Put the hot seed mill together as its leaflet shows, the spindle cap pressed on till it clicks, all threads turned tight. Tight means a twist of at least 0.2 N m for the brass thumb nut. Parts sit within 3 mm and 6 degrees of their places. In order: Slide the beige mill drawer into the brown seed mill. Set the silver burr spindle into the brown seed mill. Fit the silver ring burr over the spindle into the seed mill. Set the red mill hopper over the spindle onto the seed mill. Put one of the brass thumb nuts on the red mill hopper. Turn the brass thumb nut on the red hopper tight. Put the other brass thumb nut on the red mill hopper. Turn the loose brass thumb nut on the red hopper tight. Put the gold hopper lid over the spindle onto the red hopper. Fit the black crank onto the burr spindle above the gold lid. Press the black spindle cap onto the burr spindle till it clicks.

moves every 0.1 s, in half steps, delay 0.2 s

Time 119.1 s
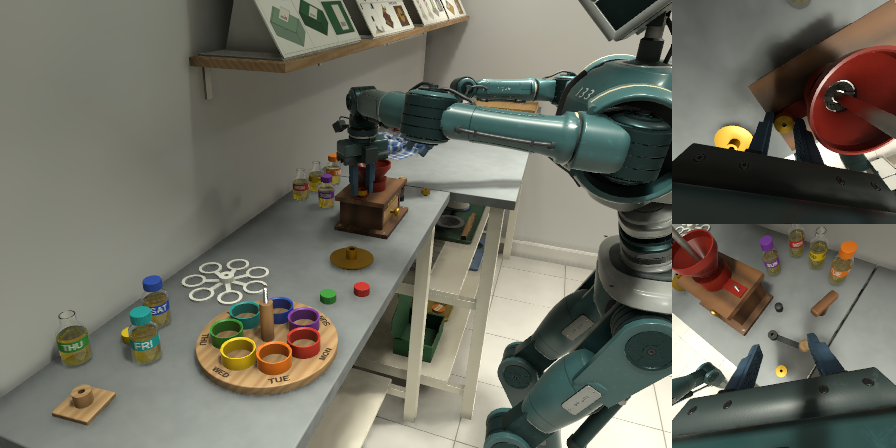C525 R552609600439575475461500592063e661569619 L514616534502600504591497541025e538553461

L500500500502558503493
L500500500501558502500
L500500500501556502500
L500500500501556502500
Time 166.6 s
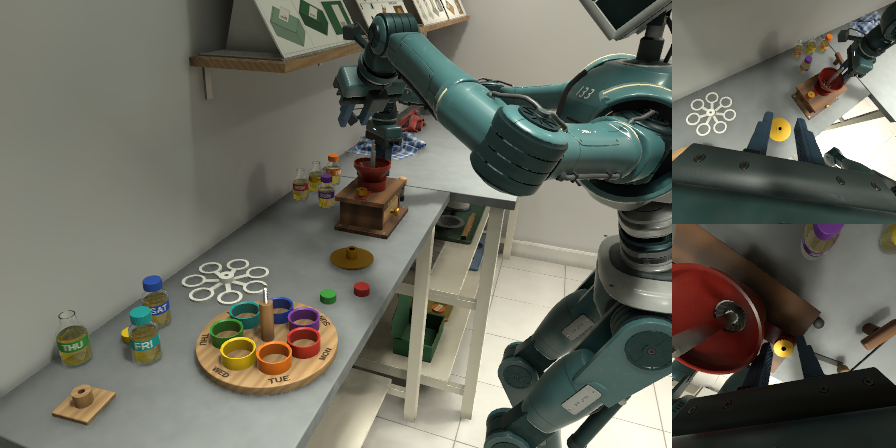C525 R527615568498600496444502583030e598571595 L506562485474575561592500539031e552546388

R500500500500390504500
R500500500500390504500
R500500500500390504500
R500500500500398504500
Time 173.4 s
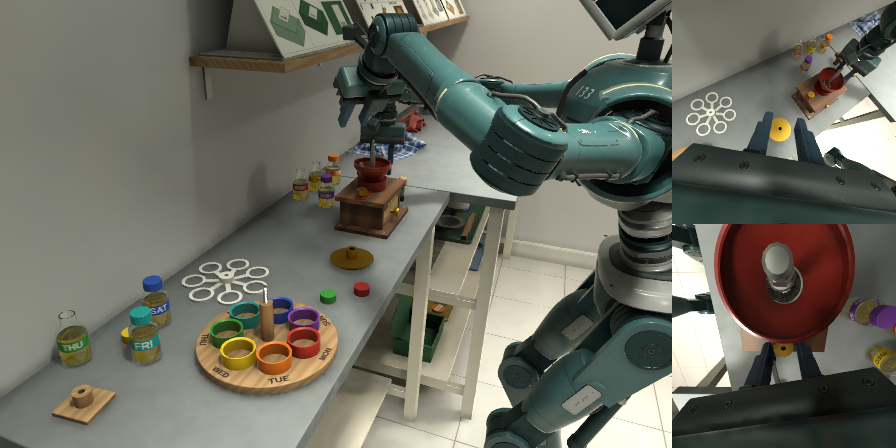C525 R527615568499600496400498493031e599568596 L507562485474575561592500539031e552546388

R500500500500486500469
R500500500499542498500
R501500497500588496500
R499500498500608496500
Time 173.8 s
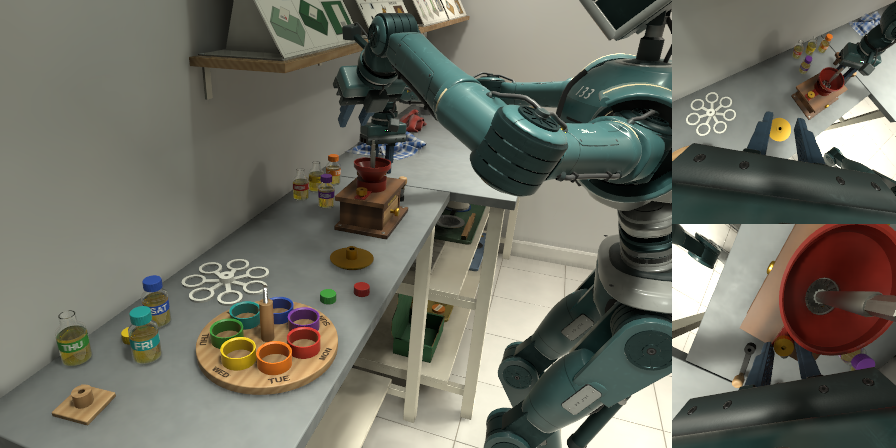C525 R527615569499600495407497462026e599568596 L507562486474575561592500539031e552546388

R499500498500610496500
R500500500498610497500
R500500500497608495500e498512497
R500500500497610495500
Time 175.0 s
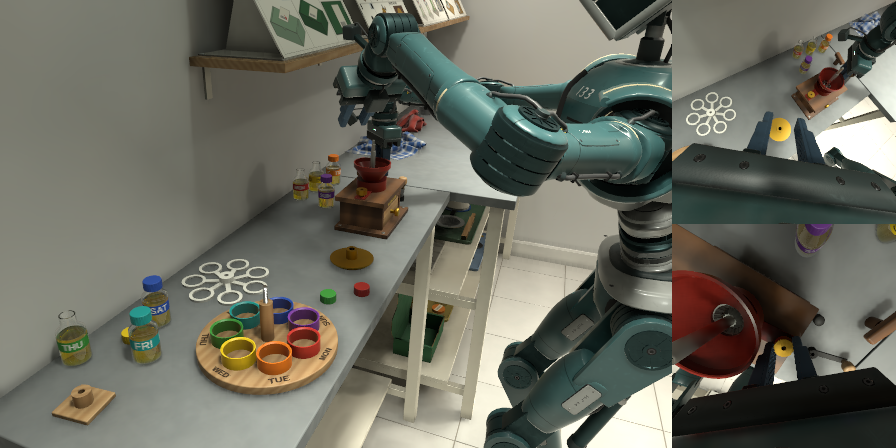C525 R528615568498600496466503594024e599571595 L507562485474575561592500539031e552546389

R500500500498390505500
R500502500498390505500
R500500500500392504500
R500500500500392504500
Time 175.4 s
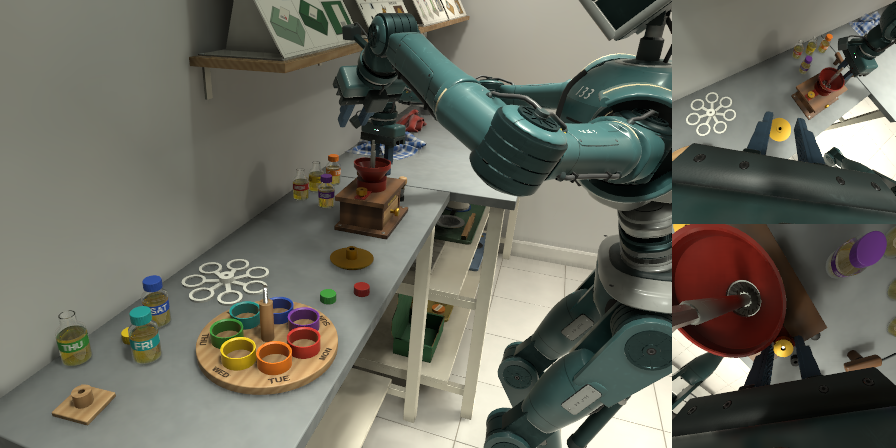C525 R527615569498600495415501553030e599569596 L507562485474575561592500539031e552546389

R500500500500390504500
R500500500500398504500
R500500500502436503500
R500500500501486502470
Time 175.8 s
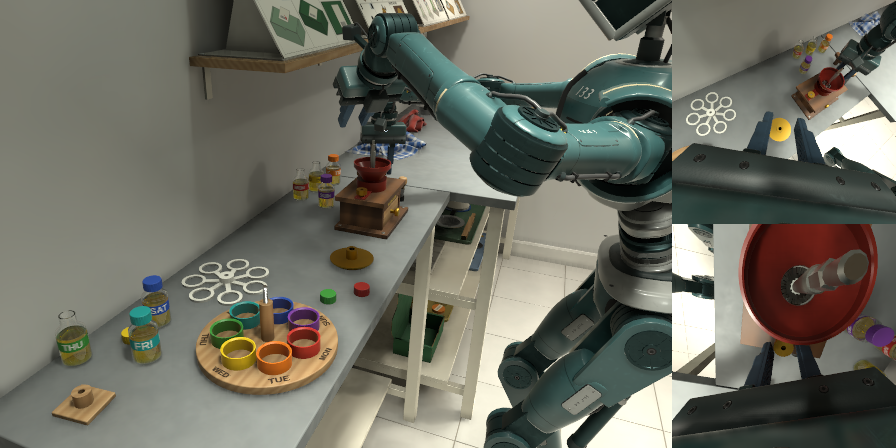C525 R527615568499600495404497474030e599568596 L507562485474575561592500539031e552546389

R500500500499544498500
R500500500500588496500
R500500500499606494500
R499500498497608495500
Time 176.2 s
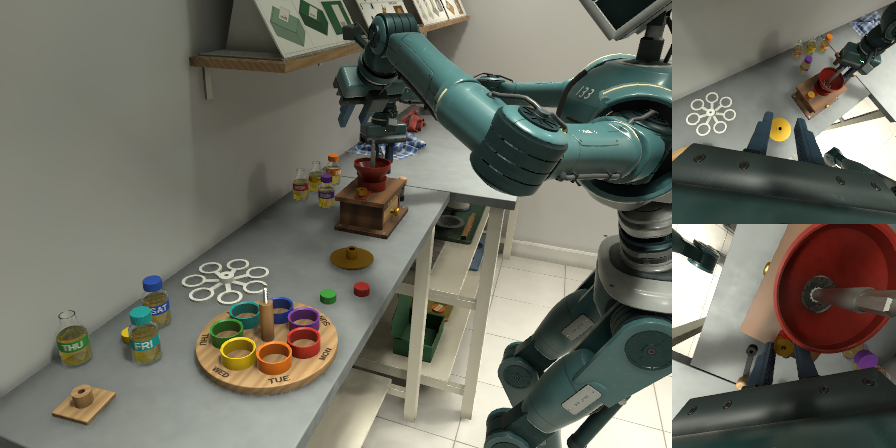C525 R527615569498600495402497479025e599568596 L507562485474575561592500539031e552546389

R499500498500610496500
R499500498500610496500e497514495
R499500498499610494500
R497500499497602495500
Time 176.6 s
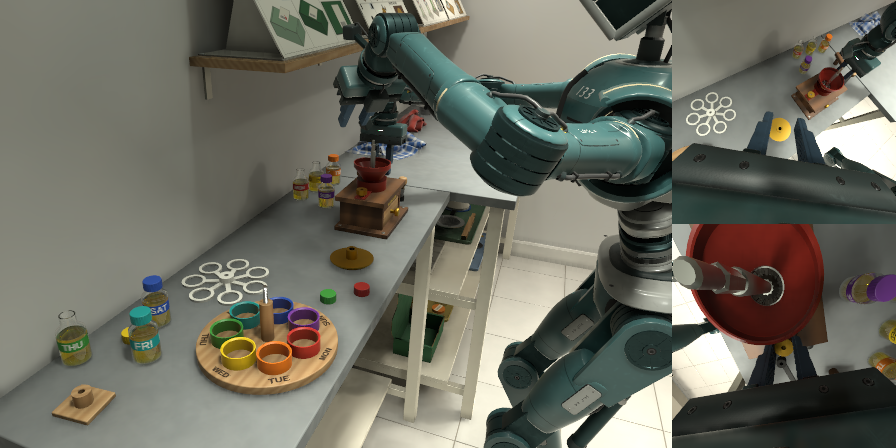C525 R528615568498600496419501558024e599570596 L507562486474575561592500539031e552546389

R497500499498564497500
R498500501497514499510
R498500501498458501506
R500500500499412503500
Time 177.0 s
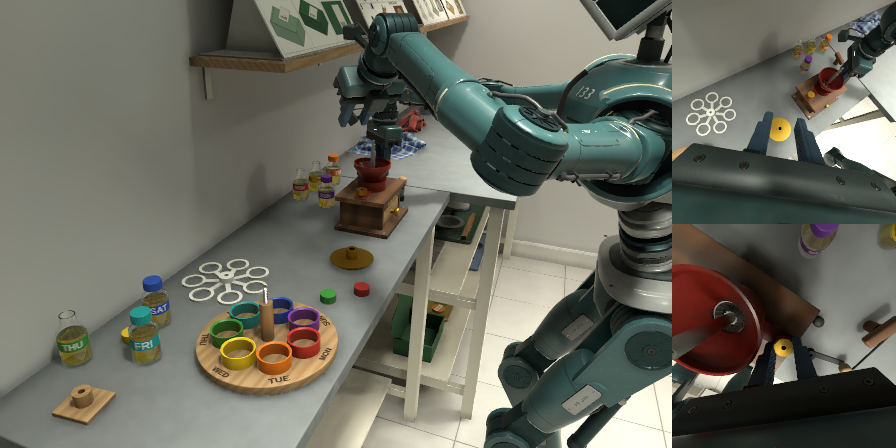C525 R528615568498600497464503593024e599571595 L507562485474575561592500539031e552546389

R499498498500392504500
R500500500500390504500
R500500500500392504500
R500500500500390504500
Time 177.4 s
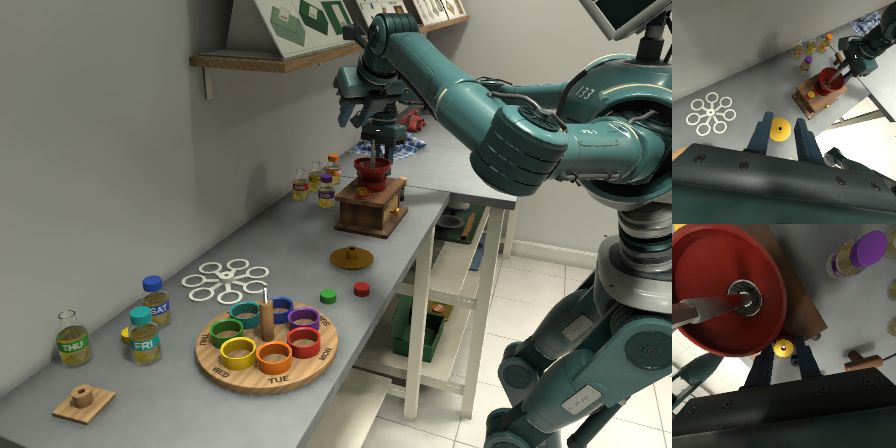C525 R527615568498600496415501553030e599570596 L507562485474575561592500539031e552546389

R500500500500390504500
R500500500500398504500
R500500500502436503500
R500500500501486502470
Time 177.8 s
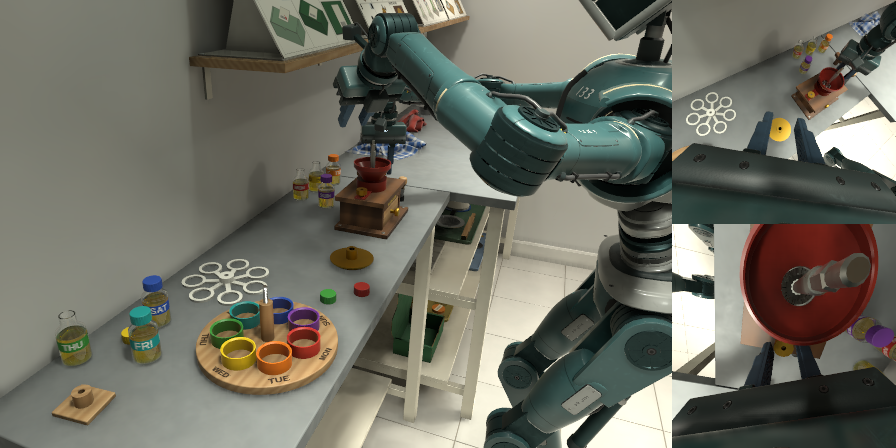C525 R527615568498600495404497474030e599568596 L507562485474575561592500539031e552546389

R500500500499544498500
R500500500500588496500
R500500500499606494500
R500500500497610495500
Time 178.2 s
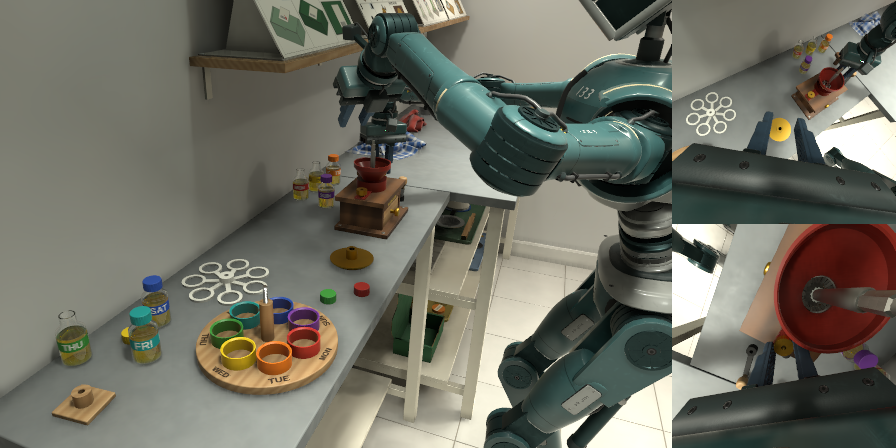C525 R527615569498600495402497479025e599569596 L507562486474575561592500539031e552546389

R499500498500610496500
R499500498499610494500
R499500498499610494500
R497500499499602494500
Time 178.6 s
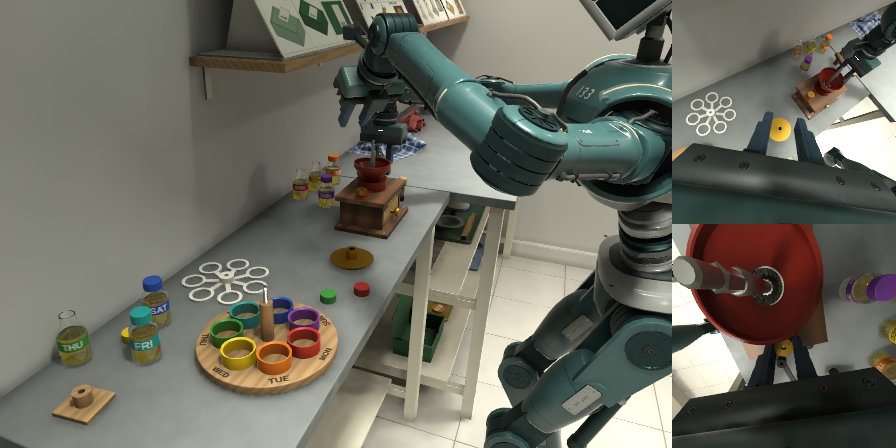C525 R528615568498600496419501558024e599570596 L507562486474575561592500539031e552546389

R497500499498562497500
R498500501497514499510
R498500501498458501506
R498500501499412503500
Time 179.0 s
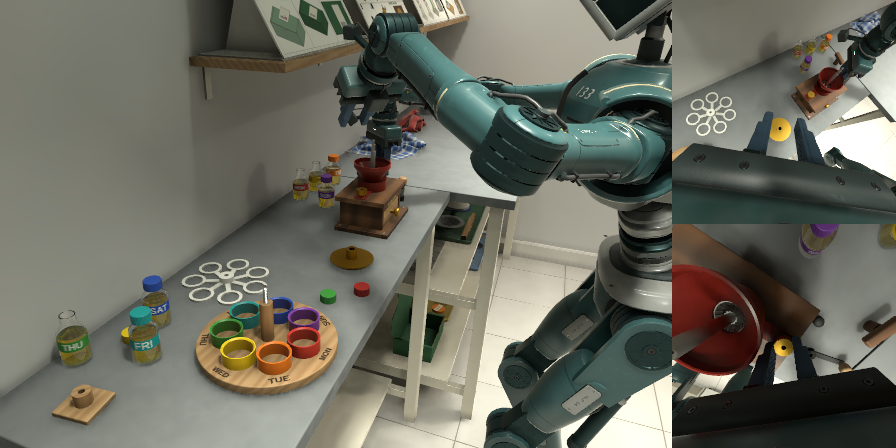C525 R528615568498600496464503593024e599570595 L507562485474575561592500539031e552546389

R499500498500394504500
R502500499500392504500
R500500500500390504500
R498500501500390504500
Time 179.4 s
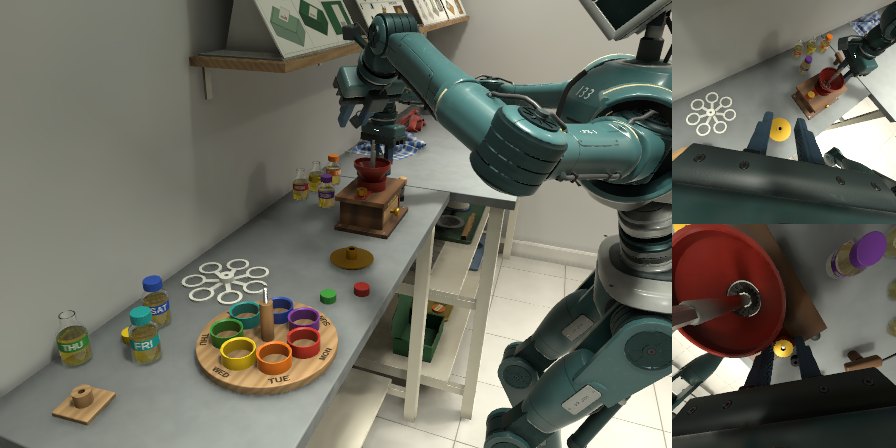C525 R527615568498600496416501554030e599569596 L507562485474575561592500539031e552546389

R500500500500390504500
R502500499500398504500
R500500500500436504500
R500500500501486502470
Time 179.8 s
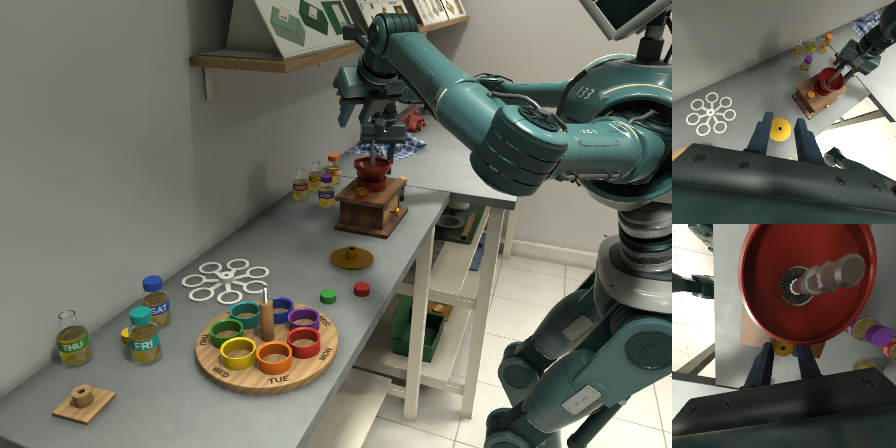C525 R527615568499600495404497474030e599568596 L507562485474575561592500539031e552546389

R500500500501544497500
R500500500500588496500e497514495
R500500500498606497500
R500500500497610495500
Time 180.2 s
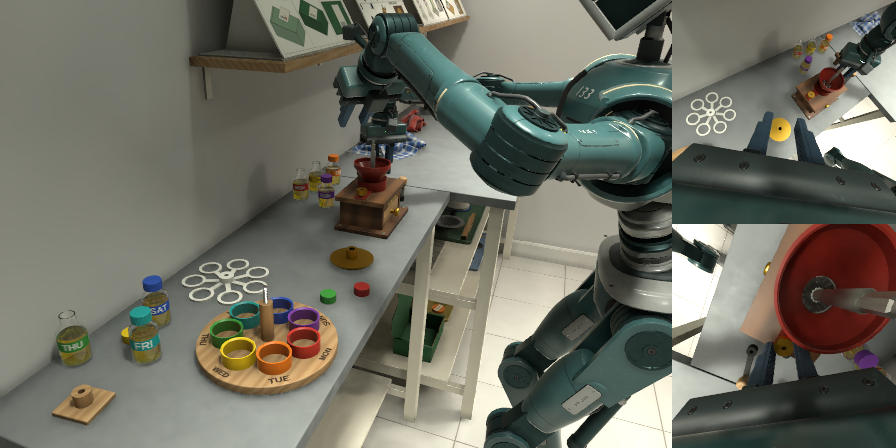C525 R527615568498600496402498479024e599569596 L507562485474575561592500539031e552546389

R500500500499610494500
R500500500499610494500
R498500501499610494500
R498500501497602495500
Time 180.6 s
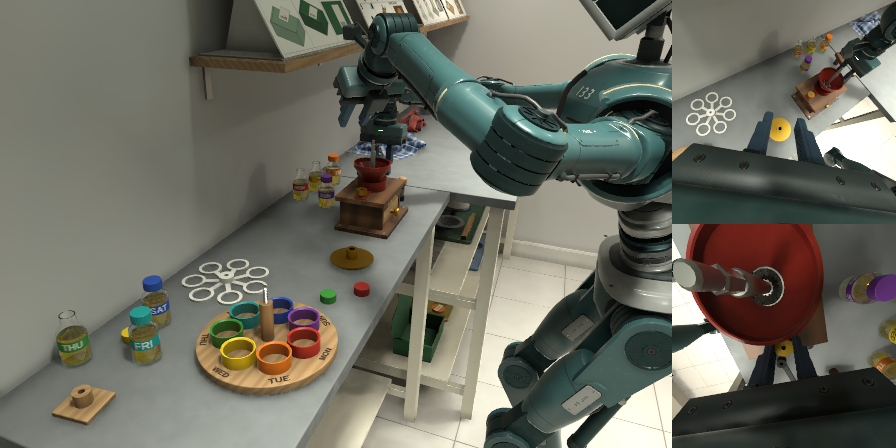C525 R528615568498600496419501558024e599571596 L507562485474575561592500539031e552546389

R498500501498564497500
R498500501499514498510
R498500501498458501506
R500500500499412503500
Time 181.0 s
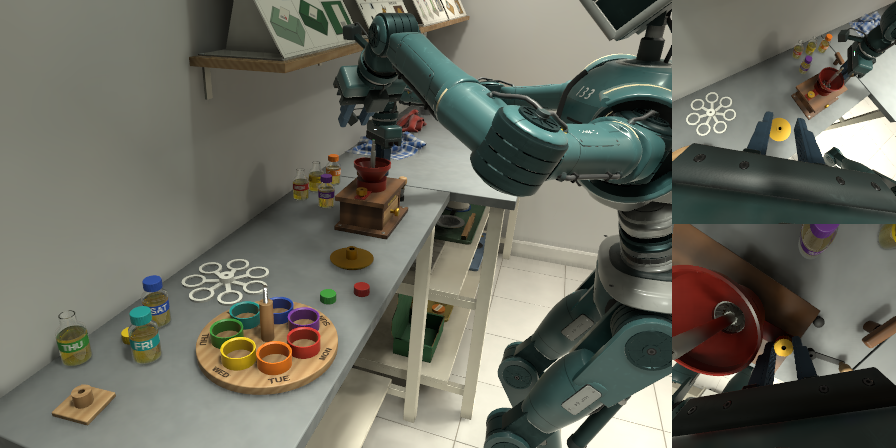C525 R528615568498600496464503593025e599571595 L507562485474575561592500539031e552546389

R500500500500394504500
R500500500500390504500
R500500500500390504500
R500500500500390504500
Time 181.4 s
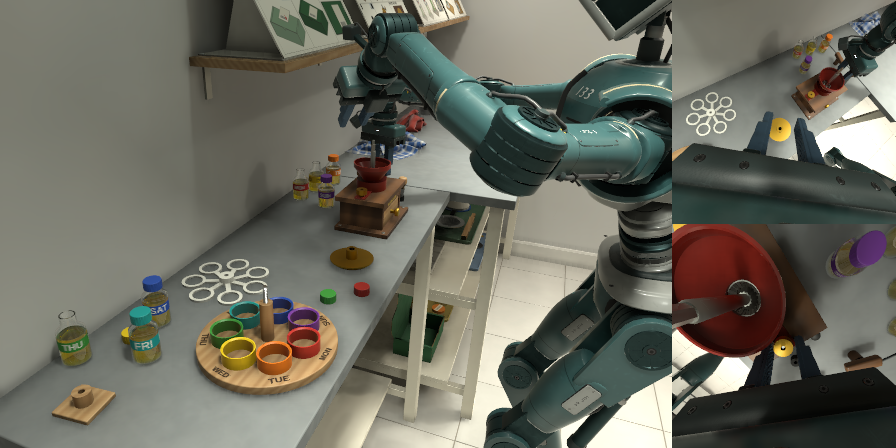C525 R527615568498600496415501553030e599570596 L507562485474575561592500539031e552546389

R500500500500390504500
R500500500500398504500
R500500500502438503500
R500500500501478502500
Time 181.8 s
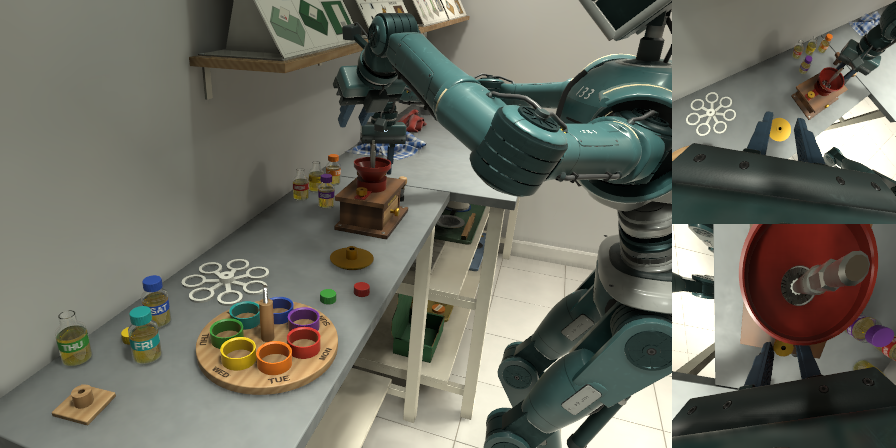C525 R527615568499600495404497474030e599568596 L507562485474575561592500539031e552546389

hold
hold
R502500499499548498470
R502500499500594496500
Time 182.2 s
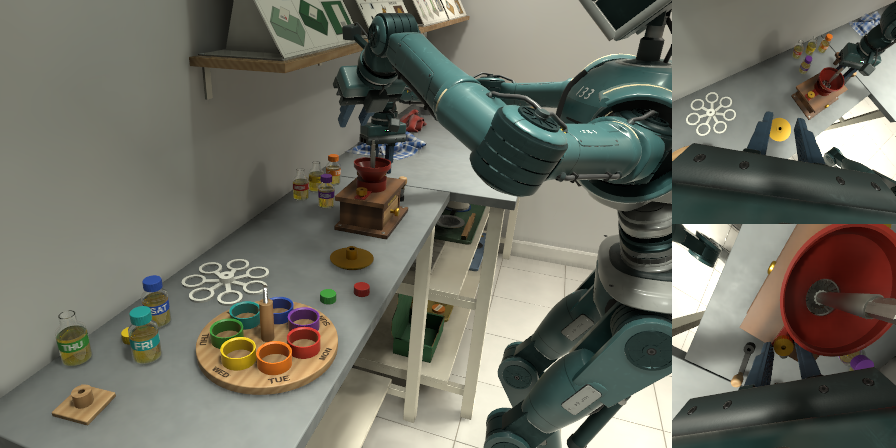C525 R527615568498600495410496456030e599568596 L507562485474575561592500539031e552546389

R500500500499608494500
R500500500499608494500
R500500500500610496500
R500500500500610496500
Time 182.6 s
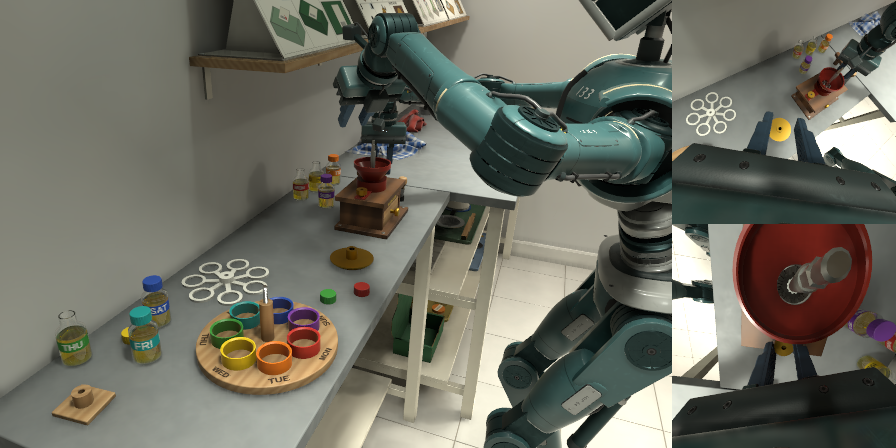C525 R527615568498600495402499520024e599569596 L507562485474575561592500539031e552546389

R500500500497610495500
R498500501497602495500
R498500501497564495500
R498500501498516497510
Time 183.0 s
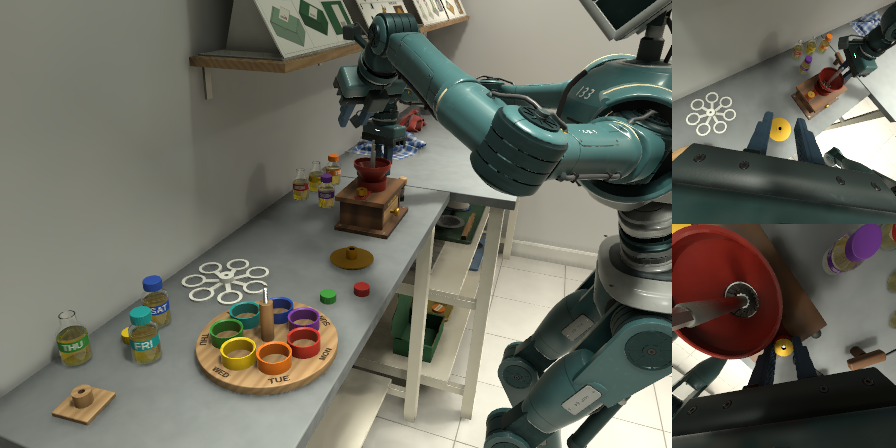C525 R528615568497600496448502586024e599570596 L507562485474575561592500539031e552546389

R498500501498458501506
R500500500499412503500
R500500500500392504500
R500500500500390504500
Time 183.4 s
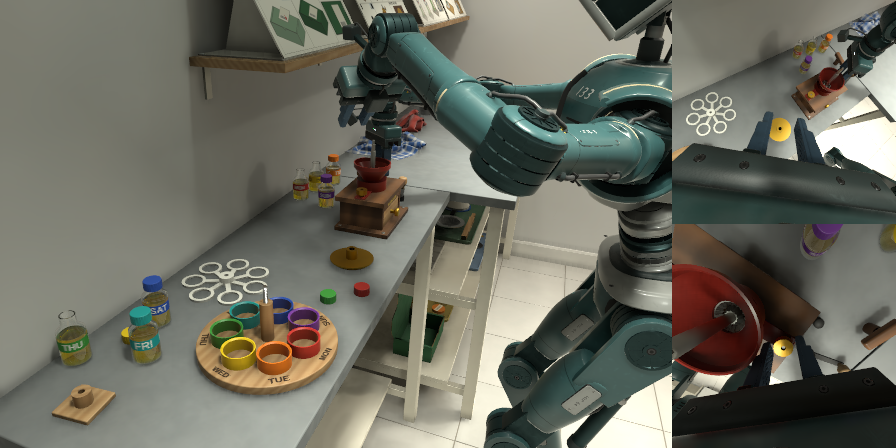C525 R527615569498600496444503583030e599570595 L506562486474575561592500539031e552546389

R500500500500390504500
R500500500500390504500
R500500500500390504500
R500500500500398504500
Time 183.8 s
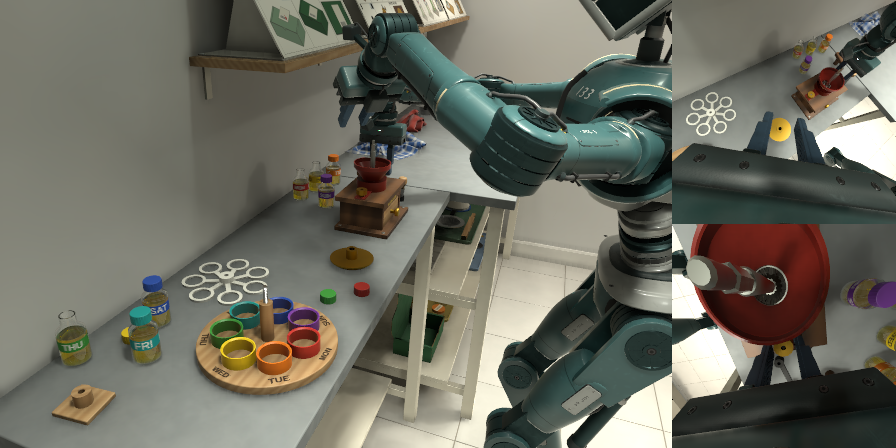C525 R527615568498600496401499514030e599568596 L507562486474575561592500539031e552546389

R500500500499438503500
R500500500500486500470
R500500500501542497500
R500500500500588496500e501512497
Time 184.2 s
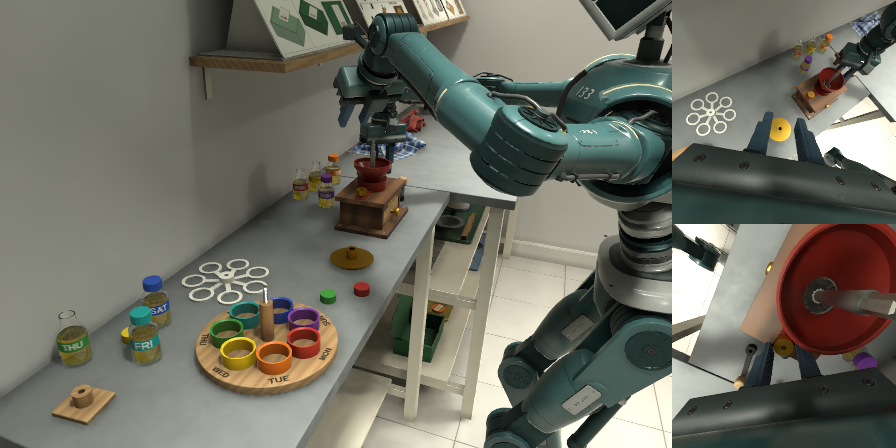C525 R527615568499600495410497457030e599568596 L507562485474575561592500539031e552546389

R500500500500608496500
R499500498500606496500
R499500498500586496500
R499500498498566497500
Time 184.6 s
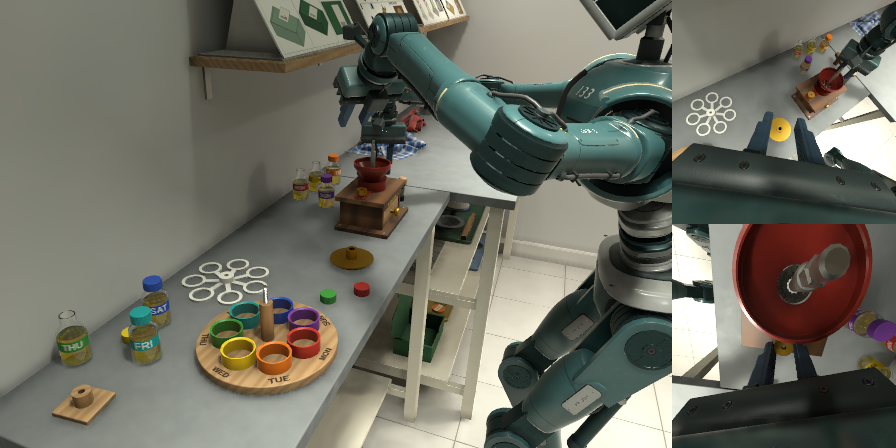C525 R527615569498600496402499520024e599569596 L507562486474575561592500539031e552546388

R499500498498556497500
R497500499498554497500
R497500499498554497500
R497500499498554497500
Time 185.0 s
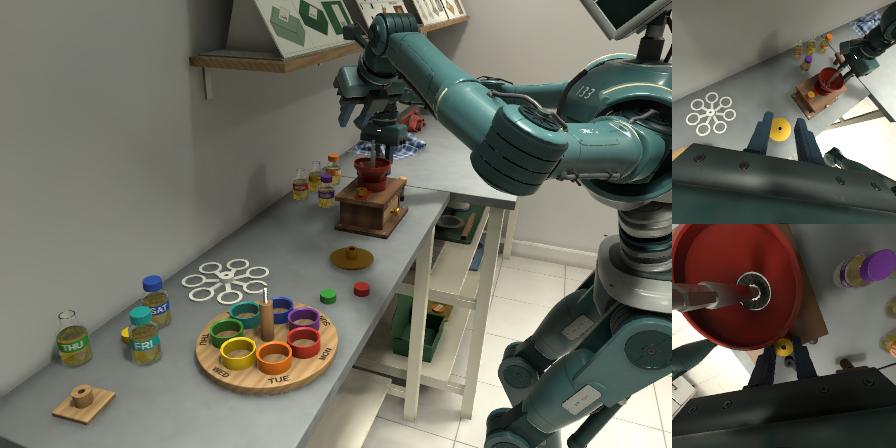C525 R528615568498600496424501565024e599570596 L507562486474575561592500539031e552546388

R497500499498554497500
R497500499499552498500
R497500499497532499500
R497500499497504499510
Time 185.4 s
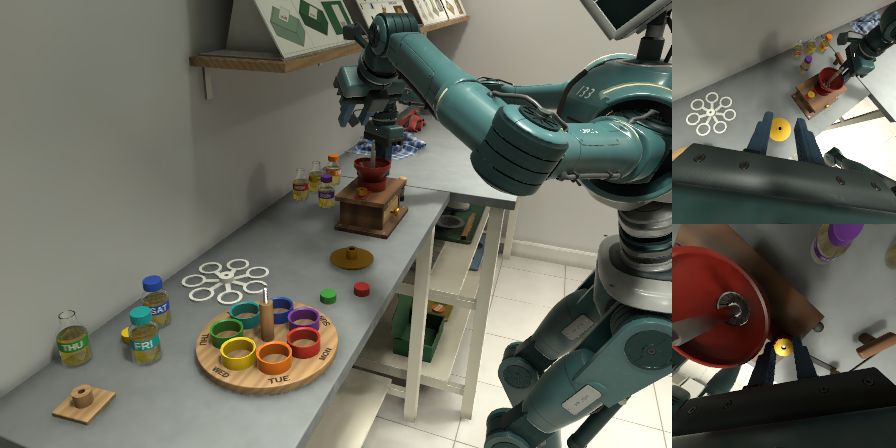C525 R528615568499600496456503590024e599571595 L507562485474575561592500539031e552546388

R497500499498456501506
R498500501499412503500
R500500500500394504500
R500500500500390504500
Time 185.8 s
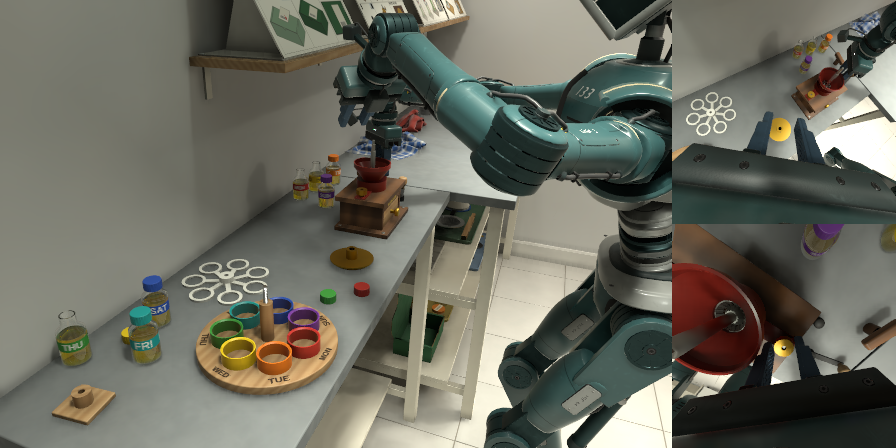C525 R527615568499600496444503583030e598570595 L506562485474575561592500539031e552546388

R500500500500390504500
R500500500500390504500
R500500500500390504500
R500500500500398504500
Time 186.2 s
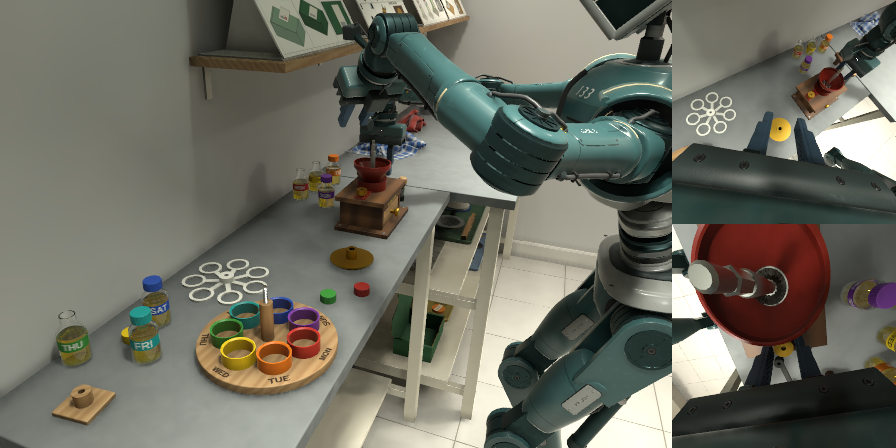C525 R527615568499600496401499514030e599569596 L507562485474575561592500539031e552546388

R500500500499438503500
R500500500500482500470
R500500500500520500500
R500500500500544500500
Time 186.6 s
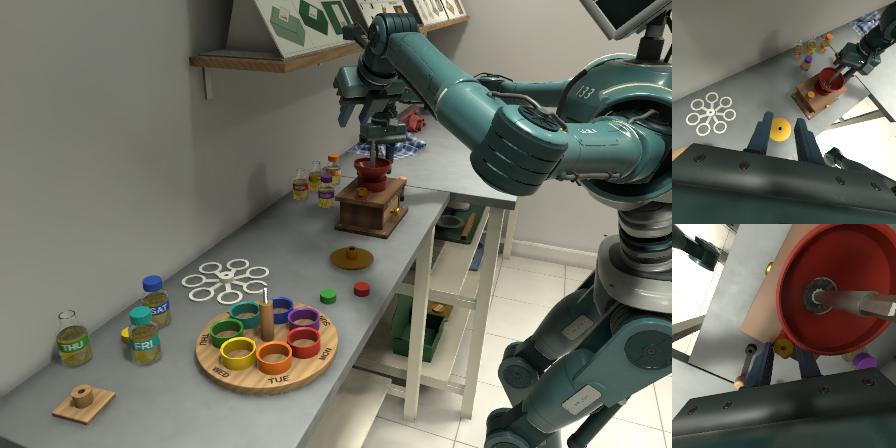C525 R527615568499600495410497457029e599568596 L507562485474575561592500539031e552546388

R500500500499554498500
R500500500499556498500
R500500500499556498500
R499500498499554498500
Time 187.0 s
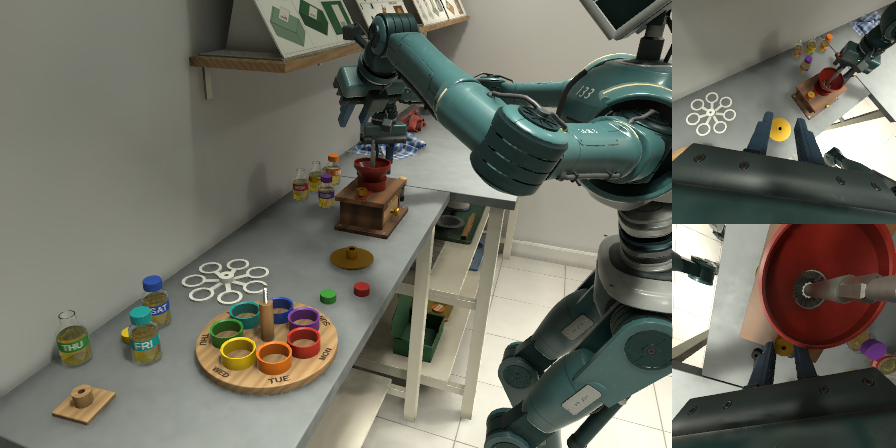C525 R527615569498600496401498487024e599568596 L507562485474575561592500539031e552546388

R499500498499540498500
R500500500500490500500
hold
hold
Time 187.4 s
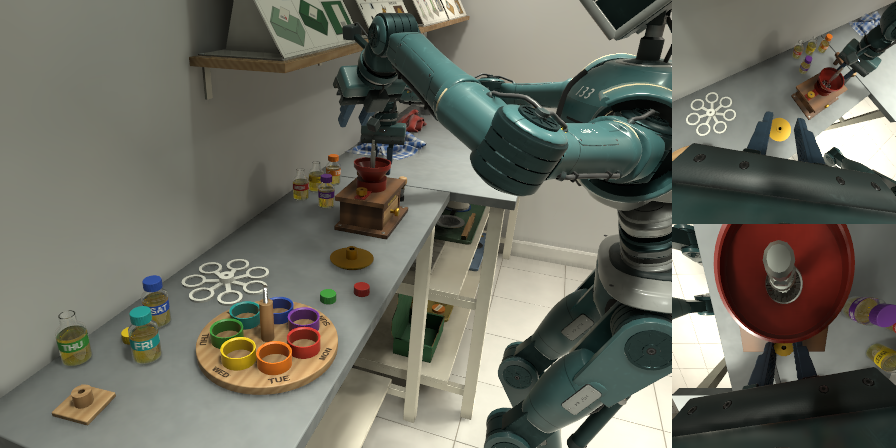C525 R527615568498600496401499516024e599569596 L507562486474575561592500539031e552546388

hold
hold
R500500500500496500510
R500500500500496500507
hold
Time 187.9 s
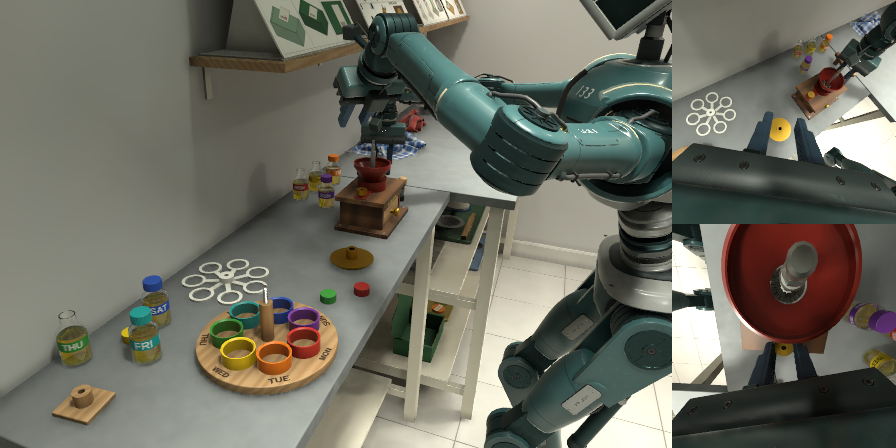C525 R527615568498600495400499509024e599568596 L507562485474575561592500539031e552546388

hold
hold
hold
R500484500 L504522503499496498500
R501470502498502501500 L505546504497490499500
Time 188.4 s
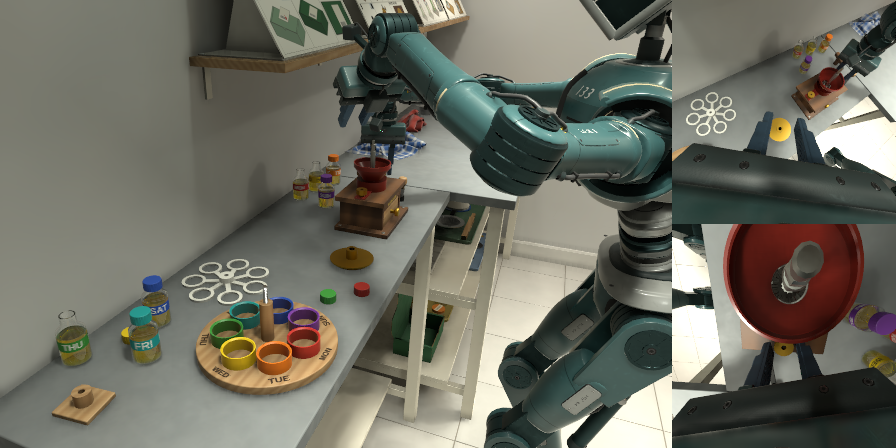C525 R527615568498600495400499507031e599568596 L507562485474575561592500539031e552546388

R502472503489510501500 L507570505497486499500
R503484510482516501500 L508586507497484499500
R508492523477520504500 L509598508500484500500
R514496533473524506500 L509598508500486500515
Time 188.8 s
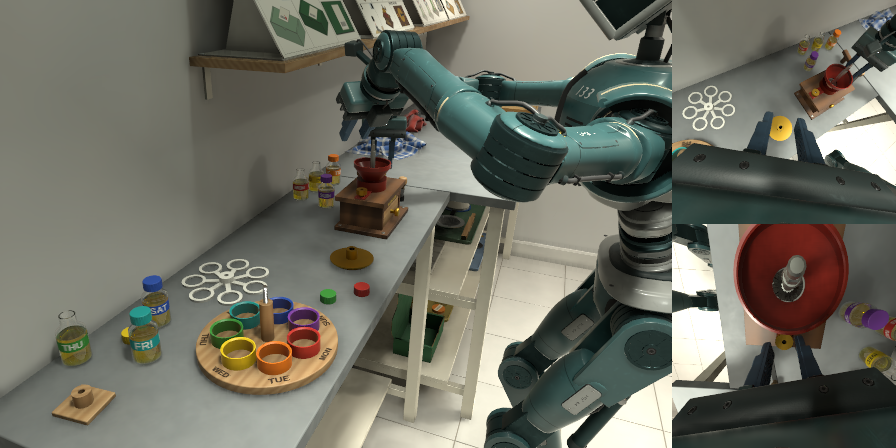C525 R528610569497599490401498512031e600567598 L508574486470577557588500547031e552549387

R520498544473524506500 L511598508500488500500
R521500550472524507500 L509598508500490500500e497520502
R521500554473524509500 L507598508500490500500
R523500558473524509500 L508596509500490500500
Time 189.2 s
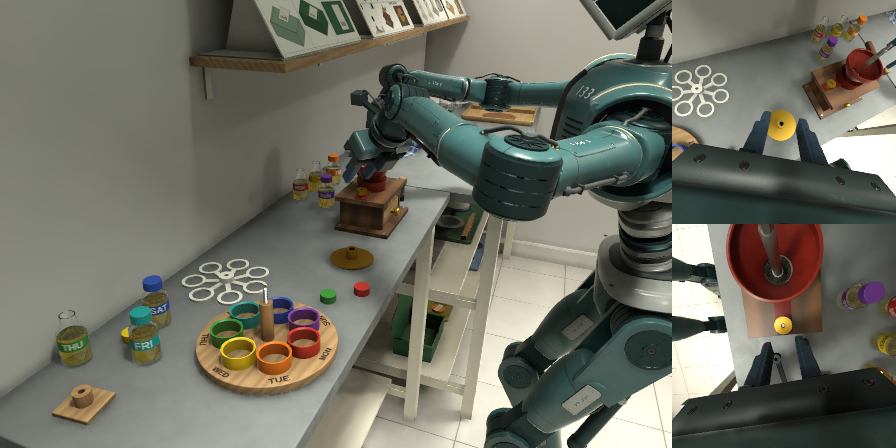C525 R531609577490596472404498530031e611571606 L510596488465577554583500555045e552555387

R524500562474524510500 L508594509500490500500
R523502565475524512500 L506586510500490500500
R522500563476522514500 L503566510500492500500
R518498561477520513500 L498544505500494500500
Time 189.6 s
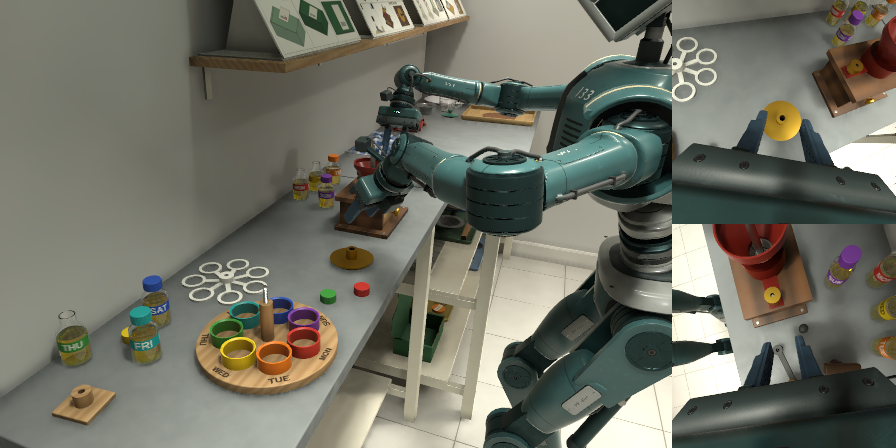C525 R536609590476587456412499547031e625575613 L512617490461577551579500562046e549563391

R513498548483516510500 L497522504500496500500
R507500533489512509500
R503500517
R501500506498502501500 L501500497
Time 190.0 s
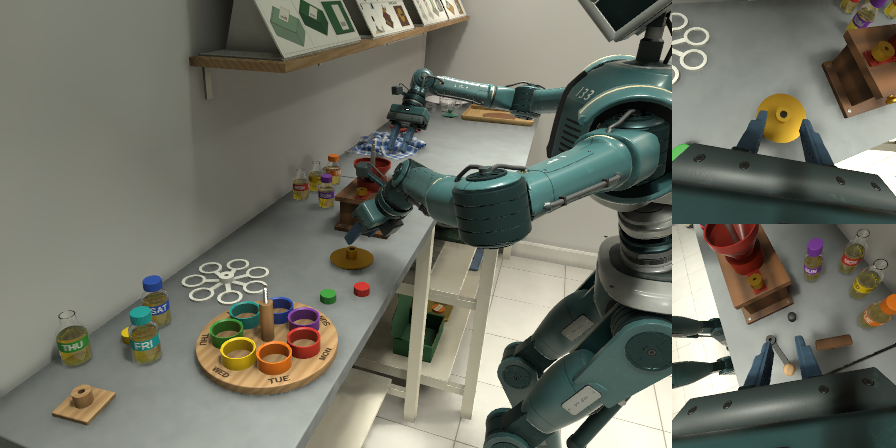C525 R540609602462577448419500559031e634577615 L512625492459577549576500565046e548566393

R500500500
hold
L499504503
L495518507
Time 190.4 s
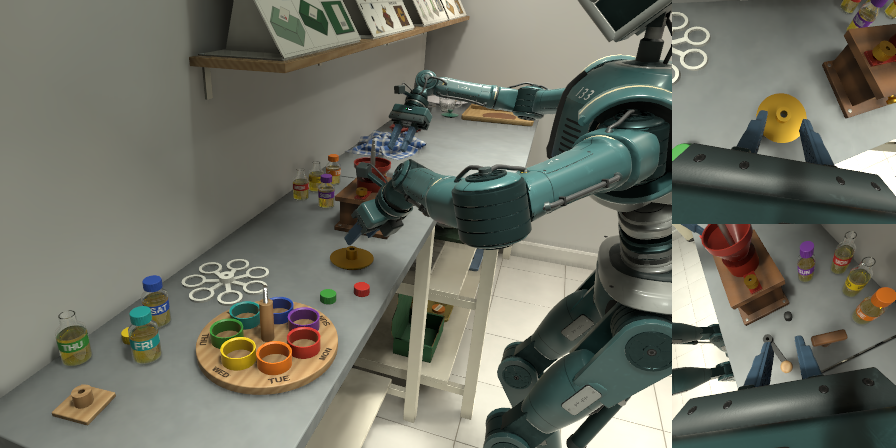C525 R540609603460575448420500560031e635578616 L512625491459577549576500565046e548566392

L490534515
L486540517e487514526
L486538517498498501500e487514526
L488532516e489516522
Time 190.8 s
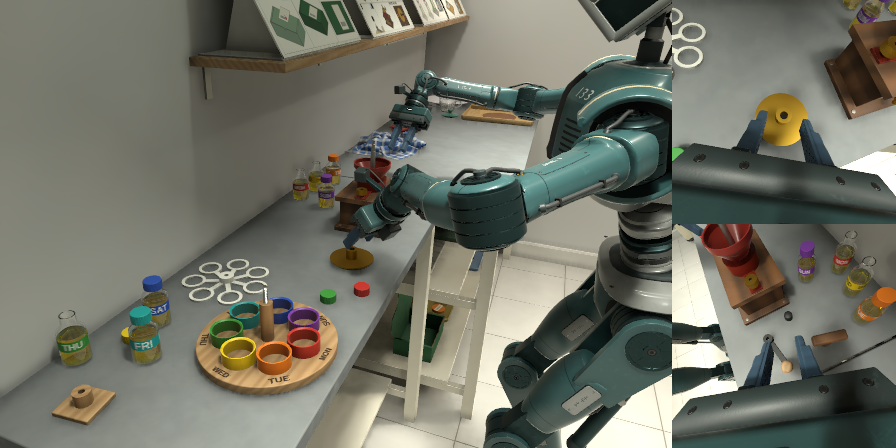C525 R540609603460575448420500560031e635577616 L510630494459577549576499565046e546568396

L491526512e493514516
L494512506e497506506
L499504503e498498501
Le500500500
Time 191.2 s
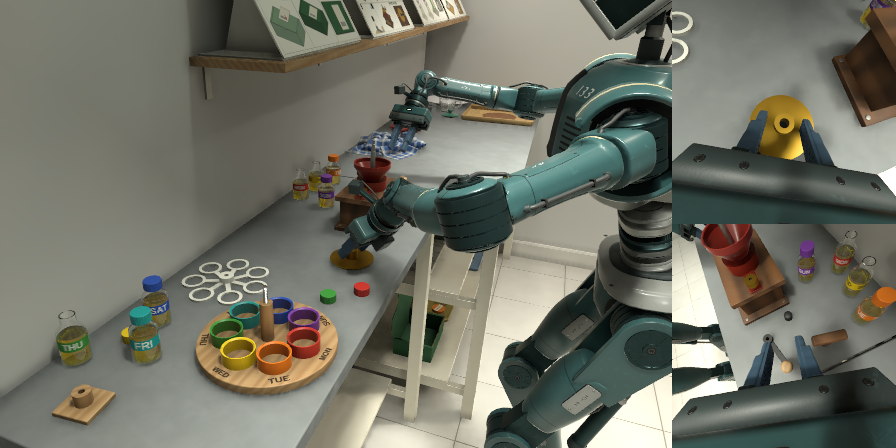C525 R540609603460575448420500560031e635577615 L508637497458577548576500565046e544571400

L500500500500500500460
L499500498500500500460
L499500498500500500460
L500500500500500500465
